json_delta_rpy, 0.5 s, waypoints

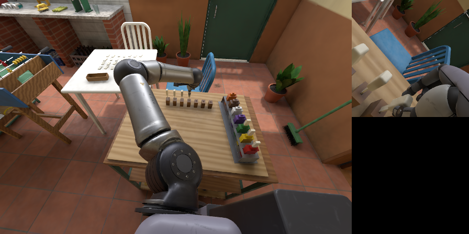R 27 -671 900, 0 0 -100, -3 -100 0, 7, tips 13 24 105, 13 52 106, 5 37 62, -8 34 55. Base. Head -85 52. Camera 56 -77 1418, 5 -61 -79, -100 -9 0

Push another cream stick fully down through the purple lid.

{"arm": {"position": {"x": -2.4, "y": 0.6, "z": 36.6}, "rotation": {"roll": 0.1, "pitch": 0.0, "yaw": -0.5}, "grip": 0.00, "thumb": {"thumb_x": 1.4, "thumb_y": 17.9, "thumb_z": -6.5}, "index": {"index_x": 2.7, "index_y": -18.0, "index_z": -8.0}, "middle": {"middle_x": 0.0, "middle_y": 0.1, "middle_z": -3.8}, "ring": {"ring_x": 0.0, "ring_y": 0.0, "ring_z": -3.4}}}
